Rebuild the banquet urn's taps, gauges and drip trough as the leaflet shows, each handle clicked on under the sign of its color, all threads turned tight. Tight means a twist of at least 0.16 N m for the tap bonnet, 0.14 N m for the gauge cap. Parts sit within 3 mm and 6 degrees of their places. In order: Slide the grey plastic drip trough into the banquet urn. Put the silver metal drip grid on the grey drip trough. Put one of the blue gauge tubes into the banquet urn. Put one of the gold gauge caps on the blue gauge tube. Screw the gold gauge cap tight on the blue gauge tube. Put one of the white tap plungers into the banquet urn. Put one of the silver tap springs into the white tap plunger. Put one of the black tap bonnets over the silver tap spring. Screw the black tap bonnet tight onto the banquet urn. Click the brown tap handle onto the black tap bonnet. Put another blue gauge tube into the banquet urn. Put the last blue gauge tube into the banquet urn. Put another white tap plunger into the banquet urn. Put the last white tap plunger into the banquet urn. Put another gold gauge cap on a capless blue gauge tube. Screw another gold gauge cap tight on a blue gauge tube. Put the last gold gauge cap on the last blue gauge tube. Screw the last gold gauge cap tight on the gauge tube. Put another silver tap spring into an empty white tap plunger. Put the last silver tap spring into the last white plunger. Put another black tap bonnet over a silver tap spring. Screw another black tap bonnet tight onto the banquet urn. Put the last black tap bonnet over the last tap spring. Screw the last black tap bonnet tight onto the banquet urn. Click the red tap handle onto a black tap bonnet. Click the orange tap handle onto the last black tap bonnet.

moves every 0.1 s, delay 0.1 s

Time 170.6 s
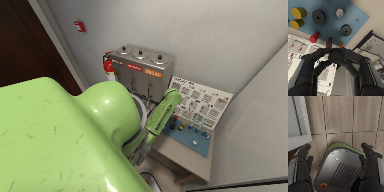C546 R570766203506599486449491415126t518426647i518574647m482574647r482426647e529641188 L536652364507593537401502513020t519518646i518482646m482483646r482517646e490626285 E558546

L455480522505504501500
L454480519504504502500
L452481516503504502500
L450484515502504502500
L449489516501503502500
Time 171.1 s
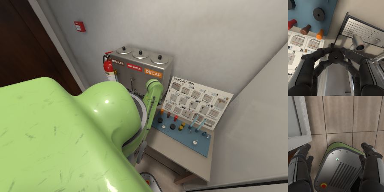C546 R570766203506599486449491415126t518426647i518574647m482574647r482426647e529641188 L510641376509590544402499522020t519518646i518482646m482483646r482517646e485625287 E558546

L450494517500503503500
L450497519499504503500
L450498521498504503500
L451497523497504503500
L453496525496504503500e487490534
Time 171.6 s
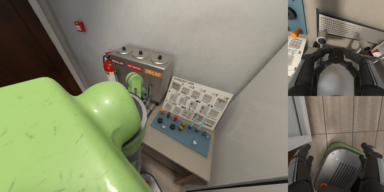C546 R570766203506599486449491415126t518426647i518574647m482574647r482426647e529641188 L486639385509591541404496529020t519518646i518482646m482483646r482517646e482623294 E558546

L454494527495505503500e484486538
L454493527494505504500e482482540
L453492526493504504500e480478540
L453492525493504504500
L452492525492505503500
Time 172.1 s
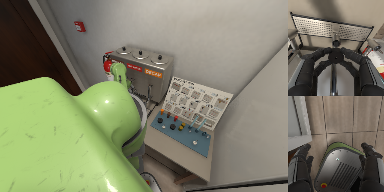C546 R570766203506599486449491415126t518426647i518574647m482574647r482426647e530641188 L462637398507595530408495538020t519518646i518482646m482483646r482517646e473615314 E558546

L452492524492505503500
L455494522493505503500
L458497521495504502500
L465501519497504502500
L473504516498503502500
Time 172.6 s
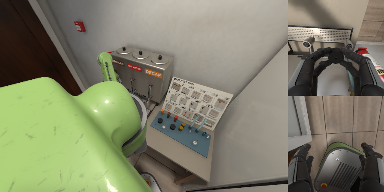C546 R571767203506599486449491415126t518426647i518574647m482574647r482426647e530641188 L437635410507599516412499547020t519518646i518482646m482483646r482517646e459600333 E558546

L483506511499501501500
L489505507
L496503503
Lt499490497i501514495m501514495r501488496
Lt499492497i501511496m501511496r501491497
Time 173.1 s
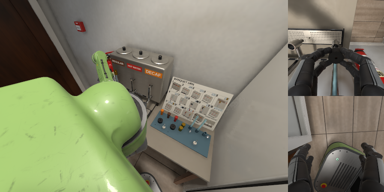C546 R571767203506599486449491415126t518426647i518574647m482574647r482426647e530641188 L428637415507599513413499549020t519518646i518482646m482483646r482517646e454595339 E558546

Li501511496m501511496r501491497
Li501511496m501511496r501490497
Li501511496m501511496r501490497
L501499499
L502499498
Li501511496m501511496r501490496
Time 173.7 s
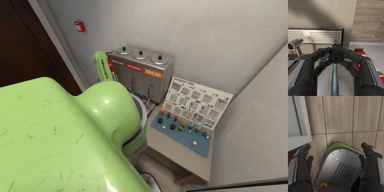C546 R571767203506599486449491415126t518426647i518574647m482574647r482426647e530641188 L428637416506599513413499549021t519518646i518482646m482483646r482518646e454596339 E558546

hold
L500499499
hold
L500502499i501511496m501511496r501490497
L500507499i501511496m501511496r501490497
L500511499i501511496m501511496r501490497
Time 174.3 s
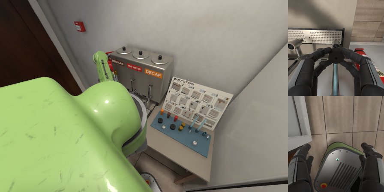C546 R571767203506599486449491415126t518426647i518574647m482574647r482426647e530641188 L428638415506599513413499549021t519518646i518482646m482483646r482518646e454596339 E558546

L500511499i501511496m501511496r501490496
L500510499i501511496m501511496r501490496
L500509499i501511496m501511496r501490496
L500508498i501511496m501511496r501490497
L500508498i501511496m501511496r501490497
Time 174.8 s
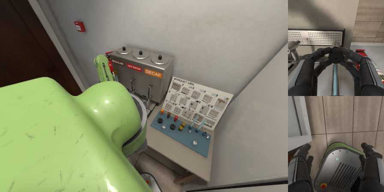C546 R571767203506599486449491415126t518426647i518574647m482574647r482426647e530641188 L428644416506599513413499549021t519518646i518482646m482483646r482518645e455599338 E558546

L500508499i501511496m501511496r501490497
L501508499i501511497m501511497r501490497
L501505499i501511496m501511496r501490496
L500502499i501511496m501511496r501490497
Lt499491497i501512496m501512496r501489497
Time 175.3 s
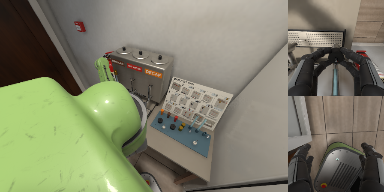C546 R571767203506599486449491415126t518426647i518574647m482574647r482426647e530641188 L428648416506599513413499549021t519518646i518481646m482483646r482517645e455602338 E558546

Lt499489496i501514495m501514495r501488496
Lt499488495i501516494m501516494r501486495
L500501499500501500500i501516494m501516494r501486495
L500500499502503498500t499489496i501515494m501515494r501487495
L500500498503515499500i501515495m501514495r501488496
L500500499504534503500t499490497i501514495m501513495r501488496
L500500499505548507500t499490496i501514495m501513495r501488496
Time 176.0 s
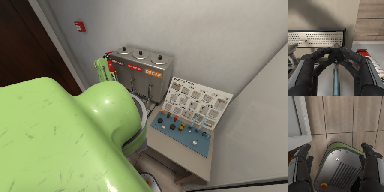C546 R571767203506599486449491415126t518426647i518574647m482574647r482426647e530641188 L428648416509598515421498562020t519518646i518481646m482483646r482517646e454602337 E558546

L500500499505553508500i501514495m502513495r502488495
L500501499505551508500t499495498i501507498m501506498r501494498
L500500500505545507500t500499500i500500501m500499501r500499500
L500500500504536506500t500500499i500499501m500498501r500500499
L500500500503526504500t500501499i500498500m500498500r500501499
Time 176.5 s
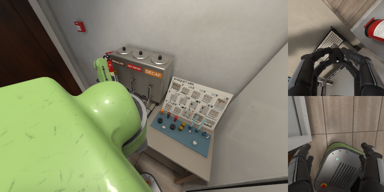C546 R570767203506599486449491415126t518426647i518574647m482574647r482426647e530641189 L428648415509599514490487599022t519519646i518481646m482483645r482519646e453604338 E558546

L500500500501503501500t500502499i500498499m500498500r500501499
L500500499498472496500t500503500i500498499m500497500r500502500e500502498
L500500499496451493500t500505501i500494501m500493501r500506501
L500499499496444491500i500493501m500492501r500507501
L500499499495442491500m500495501r500507501
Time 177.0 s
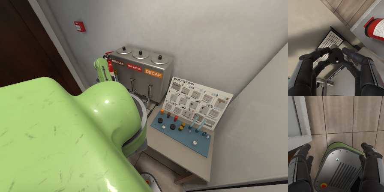C546 R570766203506599486449491415126t518426647i518574647m482574647r482426647e530641188 L428648415509599514474488596030t519523646i518477646m482478646r482522646e454604338 E558546

L500499498495443491500t499501500i500499500r500502500
L500498499495443491500
L500499499495443491500m500501500
L500499499494443491500i500501500
L501499499494443491500e501495500
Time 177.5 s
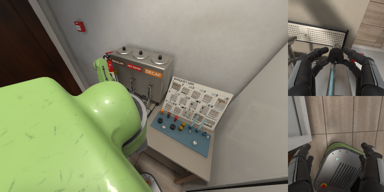C546 R571766203506599486449491415126t518426647i518574647m482574647r482426647e530641188 L428648415509598515404505527036t518526646i518473646m482473647r482527646e454601337 E558546

L500499499495443492500
L500499499495443492500
L500499498495443491500
L500499498495443491500
L500499499495447492500t500495500i500504500m500506500r500495500
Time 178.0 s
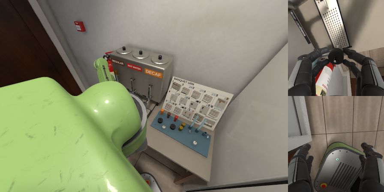C546 R571766203506599486449491415126t518426647i518574647m482574647r482426647e530641188 L428648415508598515430517431036t518526646i518474646m482474647r482526646e455597336 E558546

L501499499496453493500
L500499499497463494500i500504500m500506500r500495500
L500499499498474496500t500496500i500504500m500504500r500495500
L500498499500497499500t500501500i500504500m500501499
L501499499503527504500t500498499i500502499m500504498
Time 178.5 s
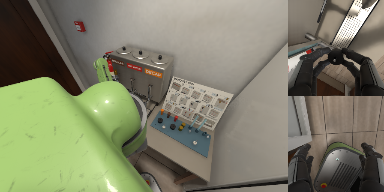C546 R571766203506599486449491415126t518426647i518574647m482574647r482426647e530641188 L428648415508599515500515401026t518521647i518479646m482480647r482521647e455593336 E558546

L500499499505549507500t500493497i500508497m500511496r500491496
Re500499500 L501499499505557509500t500489496i500513495m500516494r500485494e499513502
L500498499505557509500t500489496i500514495m500517494r500483493
L501498499506557509500t500489497i500516495m500519493r500483494
L500498499506558509500t500488496i500516495r500482493
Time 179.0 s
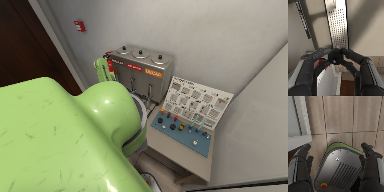C546 R571766203506599486449491415126t518426647i518574647m482574647r482426647e530641188 L429648415509599515430517431021t519519645i518482645m482482646r482519646e455597336 E558546

L500498499506558509500
L500499499506557509500i500515495
L500499499506557509500
L500499499506557509500
L500499499506557509500
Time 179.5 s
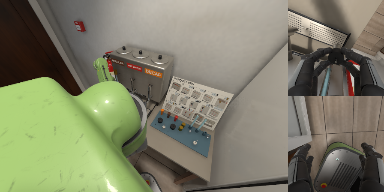C546 R570766203506599486449491415126t518426647i518574647m482574647r482426647e530641188 L428648415509599514404505527020t519518645i518483644m482483646r482519646e454601337 E558546

L500499499507558509500
L500499499507558509500i500513496r500481492
L500499500507553508500t499494498i500507498m500508497r500490496
L500499500506546507500t500500499i500501500m500499500r500500501
L500500500505537506500t500501500i500499500r500501500
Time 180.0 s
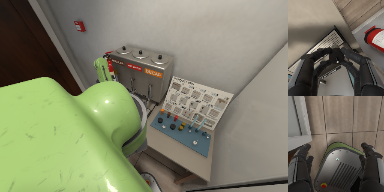C546 R571766203506599486449491415126t518426647i518574647m482574647r482426647e530641188 L428648415509599514473489596020t519519646i518482644m482484646r482519646e454603338 E558546

L500500500504527504500t500502500i500499500m500498500r500502500
L500500500501503501500t500502500i500498500m500498500r500502499
L500501499498472496500t500503500i500498500m500497500r500503500
L500501499496451492500t500503500i500497500m500496500r500504500
L500500499495444491500i500497500
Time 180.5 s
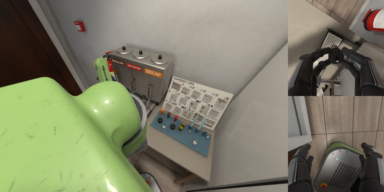C546 R570766203506599486449491415126t518426647i518574647m482574647r482426647e530641188 L428647415508599515494486599026t520522646i518479645m482480646r482522646e454604338 E558546

L501498499495443491500i500497500m500499500e500496499
L501498499495443492500i500499500m500498500r500502500
L500499499495443491500t499501500i500499501m500497500
L500500498495443491500t499502500i500499501
L500499498495443491500i500499501
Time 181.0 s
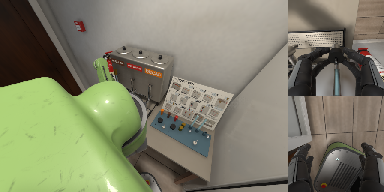C546 R571766203506599486449491415126t518426647i518574647m482574647r482426647e530641188 L428648416509598515411501546032t519524646i518476645m482476646r482525647e454602337 E558546

L501499499495443491500i500499501
L500499499494443491500i500499501e500493499
L500499499494443491500
L500499499495443491500
L500499499495443491500
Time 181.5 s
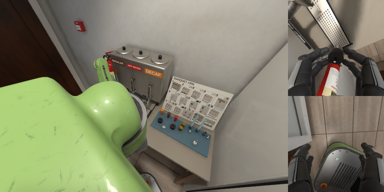C546 R571766203506599486449491415126t518426647i518574647m482574647r482426647e530641188 L428648415509598515416515447035t519526646i518474647m482474646r482526647e454598336 E558546

L500499499495446492500t500496500i500505500m500504500r500495500
L500498499496453493500
L500499499497463494500i500505500m500504500r500495500
L500499498498474496500t500496500i500505500m500504500r500495500
L500499499500496500500m500504500r500499500
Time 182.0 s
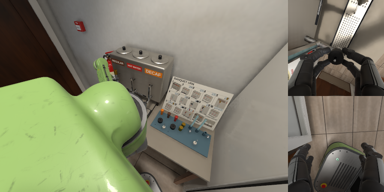C546 R571766203506599486449491415126t518426647i518574647m482574647r482426647e530641188 L428648415508598515491516402027t519522646i518479647m482478646r482522647e455593336 E558546

Re500499500 L501499499503527504500t500501500i500501499m500501500r500499499e500509501
L501499499505549507500t500496499i500509497m500507498r500491497
L500499499505557509500t500491497i500516494m500513495r500482494
L500499499505558509500t500488496i500519493m500518493r500479492
L500499499505558509500
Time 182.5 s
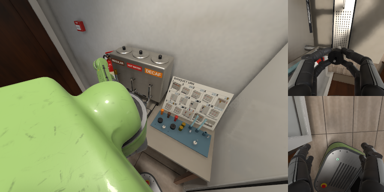C546 R571766203506599486449491415126t518426647i518574647m482574647r482426647e530640188 L428648415509598515446518418021t519519646i518482646m482481646r482519646e455596336 E558546

L500498499506557509500
L500498499506557509500
L500499499506557509500m500515494
L500499499506557509500i500516494
L500499499506557509500
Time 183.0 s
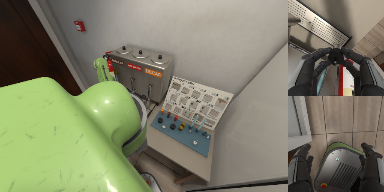C546 R571766203506599486449491415126t518426647i518574647m482574647r482426647e530640188 L428648415509598515401509507019t519518645i518483645m482483646r482519646e454600337 E558546

L500499499506557509500
L500499499507557509500
L500499500507557509500
L500499500507554508500t499494498i500508498m500507498r500489496
L500499500506547507500t500500499i500501500m500500501r500500501
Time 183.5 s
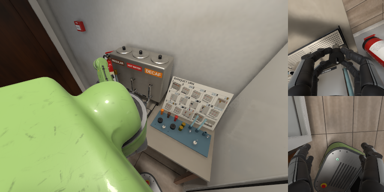C546 R570766203506599486449491415126t518426647i518574647m482574647r482426647e530640188 L428648415509599513464491593020t520519646i518483644m482484645r482519647e454603338 E558546

L500500500505533505500t500501500i500499500m500499500r500501500
L500500500503516503500t500502500i500499500m500498500r500502500
Lt500502500i500499500m500498500r500502499
Lt500503500i500498500m500497500r500503500
L500501500501500500500t500504500i500497500m500496500r500504500
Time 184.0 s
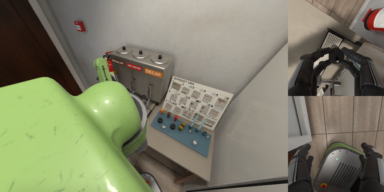C546 R570766203506599486449491415126t518426647i518574647m482574647r482426647e530640189 L428647415509599514503486599024t520521646i518481645m482481646r482521647e454604338 E558546

Lt500502500i500497500m500496500
Li500497500
L501499498500504500500
L501498498501510501500i500501500m500501500
L500498499500499500500t499501500i500500501m500498500r500501499
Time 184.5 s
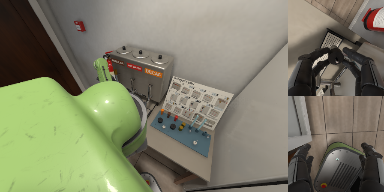C546 R571766203506599486449491415126t518426647i518574647m482574647r482426647e530640188 L428648415509599515505485599031t520524646i518477645m482477646r482525647e454605338 E558546

L500499499498472496500i500499501
L500499499496452493500i500498502m500497501r500501500
L500500498495444491500t500501501i500498501e500496499
Re499501498 L500498499495443491500
L500499499495443491500i500499500
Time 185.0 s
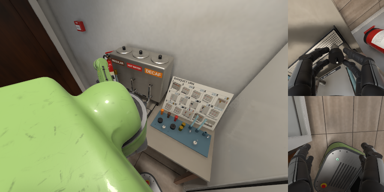C546 R571766203506599486449491415126t518426647i518574647m482574647r482426647e530640188 L428648415509598515454490588034t519525646i518475647m482475646r482526647e454604337 E558546

L500499499494443491500
L500499499494443491500
L500498499495443491500e500495498
L501499499495443491500
L500499499495443491500
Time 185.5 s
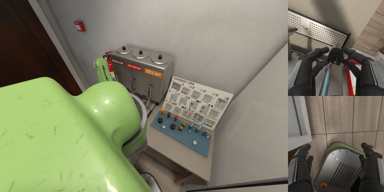C546 R571766203506599486449491415126t518426647i518574647m482574647r482426647e530641188 L428648415509598515401508506035t519526647i518474647m482474647r482526647e454600337 E558546

L500499499495443491500
L500499498495443491500
L500499498495443491500
L500499499495447492500t500494500i500505500m500505500r500495500e500493500
L500499499495453493500
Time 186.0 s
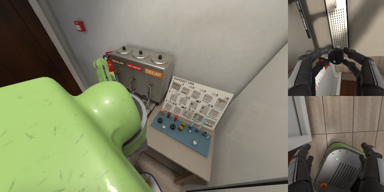C546 R571766203506599486449491415126t518426647i518574647m482574647r482426647e530641188 L428648415509598516455518413035t519526647i518474647m482474647r482526647e455595336 E558546

L500499499497463494500t500494500i500505500m500505500r500495500
L501499499498474496500t500499500i500502500m500502500
L501499499500497500500t500495498i500506498m500506498r500494498
L500498499503527504500t500491496i500512495m500513495r500487495
L500499499504549507500i500512495
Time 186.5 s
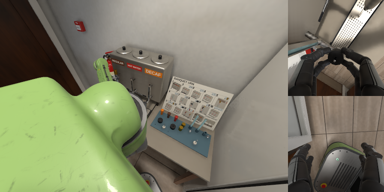C546 R571766203506599486449491415126t518426647i518574647m482574647r482426647e530641188 L428648415508598515497516401024t519520647i518480646m482479646r482521647e455594335 E558546

L500498499505556509500t499492497i500512496m500513496r500486495
L500498499506558509500t499491497i500513496m500514495r500485495
L500498499506557509500t499490497i500515495m500516494r500483494
L500498499506557509500t499489496i500516494m500517493r500482493
Re500499500 L500499499506557509500e499511502
